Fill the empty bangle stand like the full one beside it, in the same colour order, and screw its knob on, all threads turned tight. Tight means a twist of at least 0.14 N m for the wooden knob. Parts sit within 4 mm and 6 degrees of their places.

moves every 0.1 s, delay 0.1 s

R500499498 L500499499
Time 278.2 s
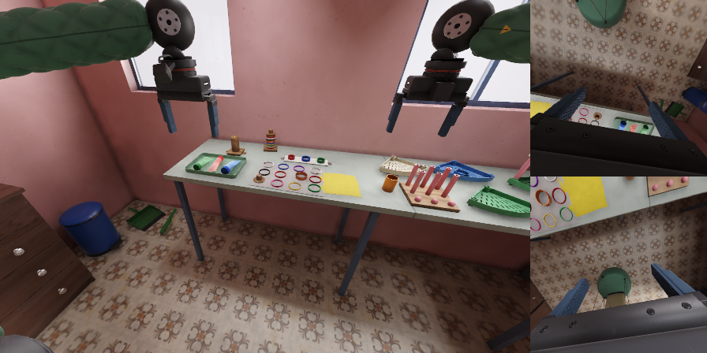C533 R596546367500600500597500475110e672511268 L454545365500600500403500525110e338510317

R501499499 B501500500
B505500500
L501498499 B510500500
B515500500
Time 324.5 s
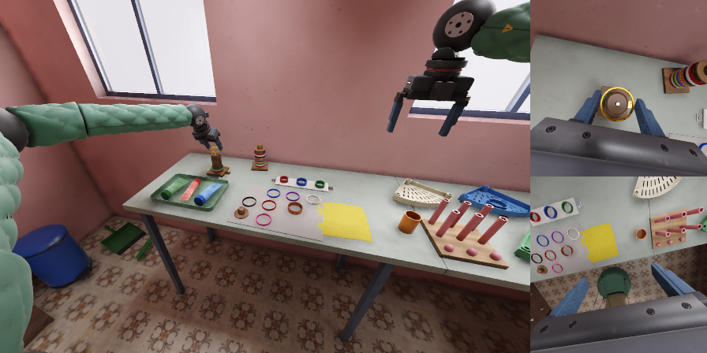C534 R596546367500600500597500475110e672511267 L437603468515587548596500470059e352535342

hold
hold
L502498498
L503497497
hold
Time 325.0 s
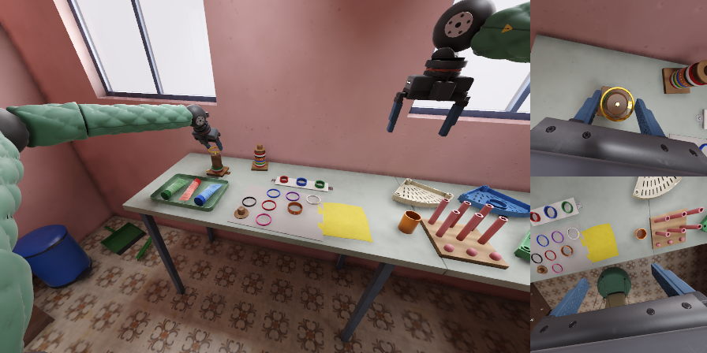C534 R596546367500600500597500475110e672511267 L438603468515587548596500471059e352535342

hold
hold
L500512499
L500526499
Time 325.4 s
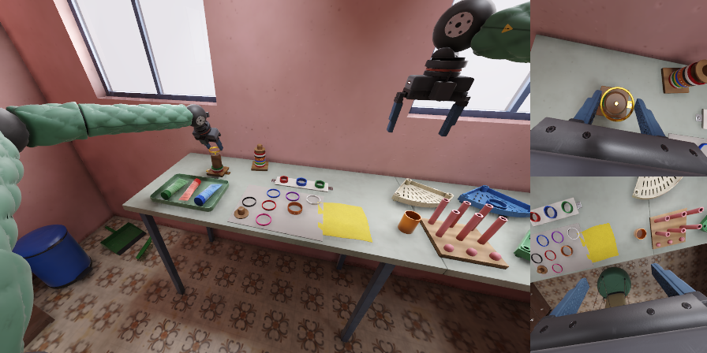C534 R596546367500600500597500475110e672511267 L438603468515586548596500471059e352535342

L500536499
L500536499e510512511
L500534498
L501527498
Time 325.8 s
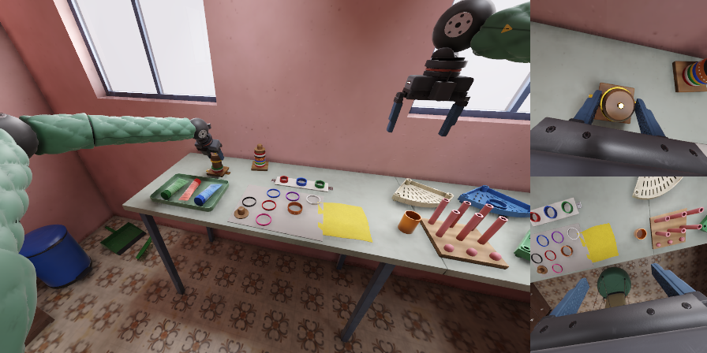C534 R596546367500600500597500475110e672511267 L438618468515587548596500471059e353540343

L501517498
L501506499500500500513
hold
hold
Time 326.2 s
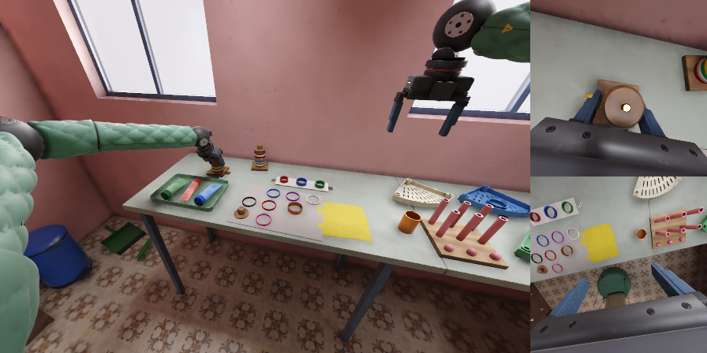C534 R596546367500600500597500475110e672511267 L438625468515587548596500471069e354543344

L501498498
hold
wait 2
L498485492
L497472484
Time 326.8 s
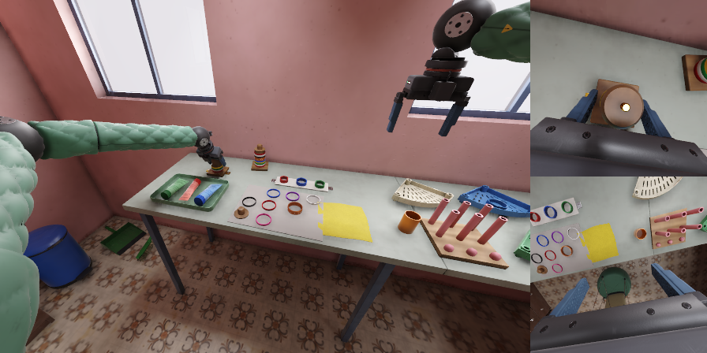C534 R596546367500600500597500475110e672511267 L438625468515587548596500471072e354543344

L500461476e490488489
L508459470e492486490
L527470467500501500500e501490499
L544487467499502500500e511494509
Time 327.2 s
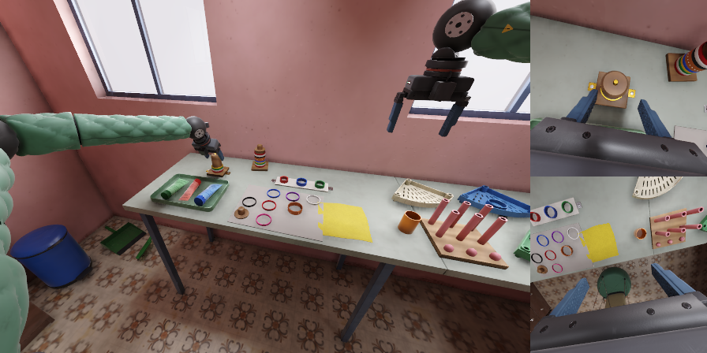C534 R596546367500600500597500475110e672511267 L439610458515586548596500471072e348538339

L557498467499503500500e520493517
L560502468500503500500e525493521
L560503468500503500500e527494522
L560502467500503500500e531494524
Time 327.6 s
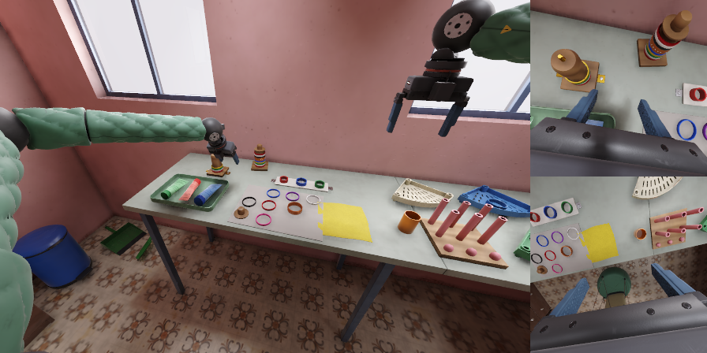C534 R596546367500600500597500475110e672511267 L461610445517587547594500467072e352535342

L560503467500503500500e533496525
L561503468500503500500e536496526
L559505469500503500500e538497526
L556507470500503500500e539498525
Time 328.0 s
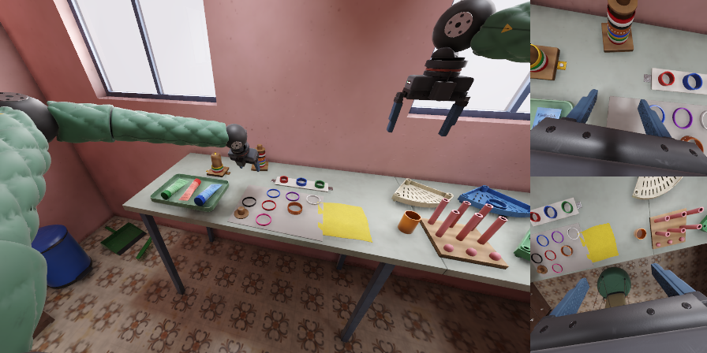C534 R596546367500600500597500475110e672511268 L486612432518587547593500463072e364532350

L551511473500503500500e539501524
L547515475e538505523
L533519482e531510519
L519520488500501500500e520511513
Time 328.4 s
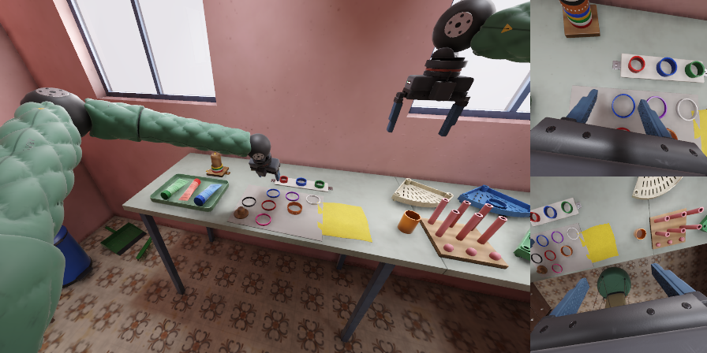C534 R596546367500600500597500475110e672511267 L506617421520587546592500460072e378531359

L508513494
hold
hold
hold
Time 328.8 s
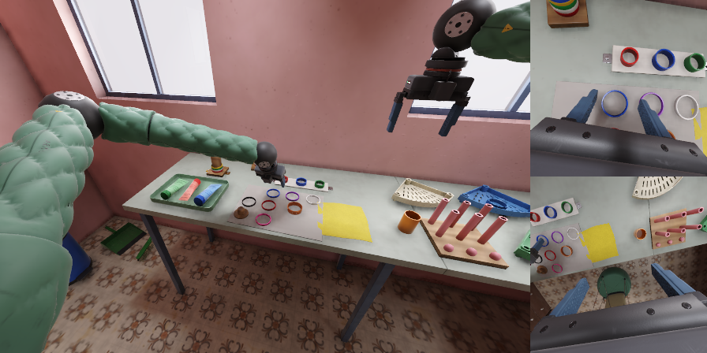C534 R596546367500600500597500475110e672511267 L510622419520587546591501460072e383533362

hold
hold
L498499500
L497499500
hold
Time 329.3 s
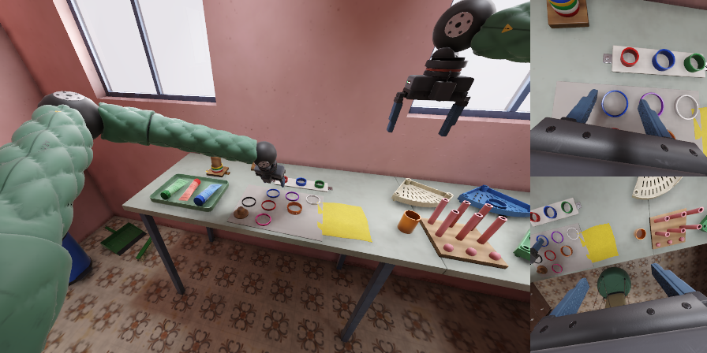C534 R596546367500600500597500475110e672511267 L509622420520587546591500460072e382533362

hold
hold
L500510499
L500521499
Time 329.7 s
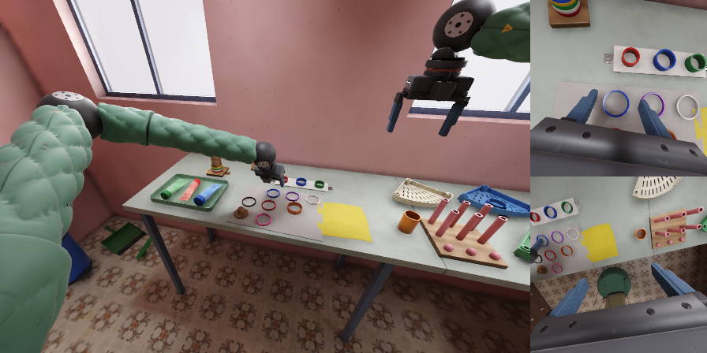C534 R596546367500600500597500475110e672511267 L509622420520587546591500460072e382534362

L500526499
L500523499500500499500
L499514499
L499506499
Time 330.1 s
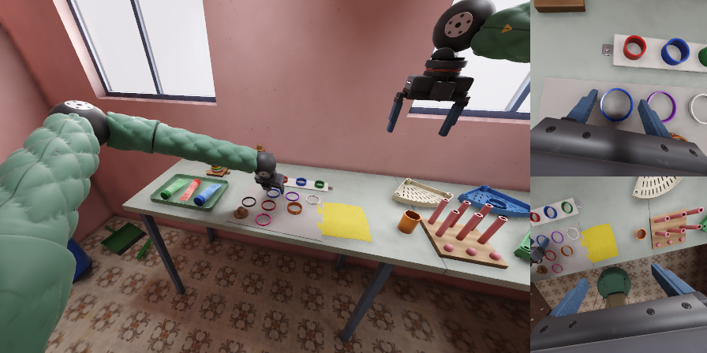C534 R596546367500600500597500475110e672511267 L509633419520587546591500459072e383539363

hold
hold
L499499499500500500484
hold
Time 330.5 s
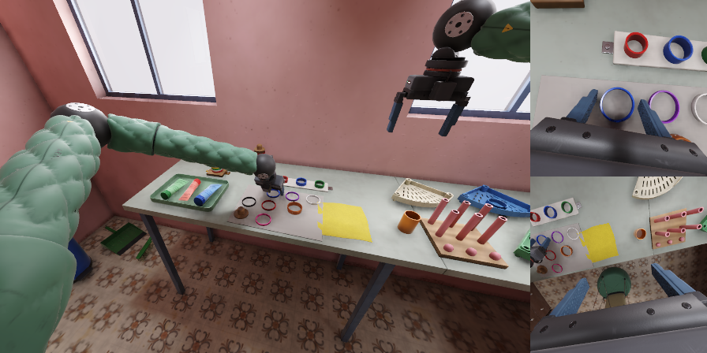C534 R596546367500600500597500475110e672511267 L509634420521587546591500459072e383540363

hold
hold
L500498500
hold
hold
